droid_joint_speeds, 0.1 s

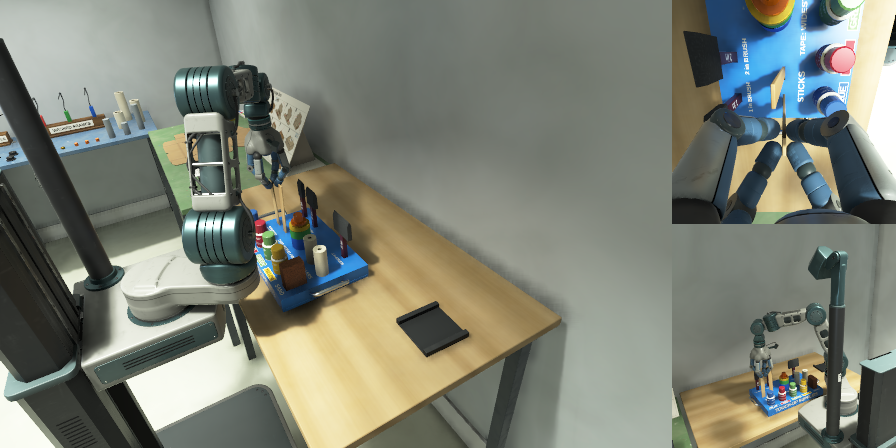R joints 31 -88 15 93 0 72 -78, 410 242 188, 0 0 -100, -71 70 0, 16, tips 0 -19 157, 16 0 156, 0 16 156, -16 0 156. Torso joints 572. Base. Camera 132 -776 676, 35 77 -53, 88 -46 -8

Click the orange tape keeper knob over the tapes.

[0.00, 0.00, 0.00, 0.00, 0.00, 0.00, 0.00, 0.94, 0.000, 0.012, 0.002, 0.000, 0.000, 0.000, 0.000, 0.000, 0.000, 0.011, 0.000, -0.004, 0.000, 0.000, 0.000, 0.00]
